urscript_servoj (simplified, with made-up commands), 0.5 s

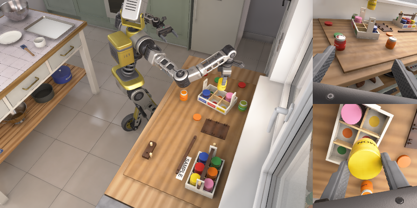R joints 68 91 -46 83 -92 111 28, 329 -573 232, 0 1 -100, -58 -81 -1, 50. L joints 72 60 -90 128 -27 20 -82, 335 6 204, 3 -99 -17, -100 -3 0, 90. Torso joints 416. Base. Camera -582 -1406 1328, 32 59 -74, 86 -51 -4
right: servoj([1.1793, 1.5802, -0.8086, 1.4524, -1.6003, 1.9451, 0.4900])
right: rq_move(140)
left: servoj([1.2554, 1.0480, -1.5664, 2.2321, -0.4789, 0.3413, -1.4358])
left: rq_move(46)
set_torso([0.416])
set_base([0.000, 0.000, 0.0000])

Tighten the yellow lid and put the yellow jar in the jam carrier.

right: servoj([1.1889, 1.5249, -0.7853, 1.2585, -1.7194, 1.9585, 0.2340])
right: rq_move(163)
left: servoj([1.2512, 1.0519, -1.5617, 2.2318, -0.4760, 0.3492, -1.4406])
set_base([0.000, 0.000, -0.0002])
